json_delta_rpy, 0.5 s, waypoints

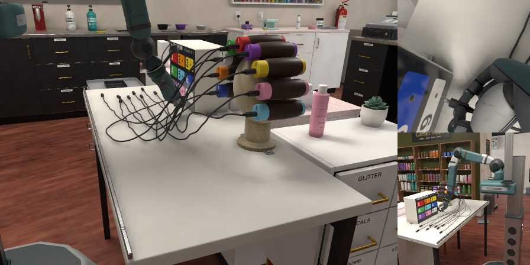R 615 63 48, 57 58 -58, 2 -72 -70, 1, tips 19 34 107, 19 55 110, 6 45 63. Camera 254 -1036 370, 34 87 -36, 93 -36 2

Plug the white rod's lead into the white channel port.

{"arm": {"position": {"x": 6.3, "y": -2.1, "z": -1.1}, "rotation": {"roll": 0.0, "pitch": -0.2, "yaw": -0.4}, "grip": 0.00, "thumb": {"thumb_x": 0.0, "thumb_y": 11.0, "thumb_z": -6.0}, "index": {"index_x": 2.8, "index_y": -15.0, "index_z": -10.0}, "middle": {"middle_x": 0.0, "middle_y": 1.0, "middle_z": -1.5}}}
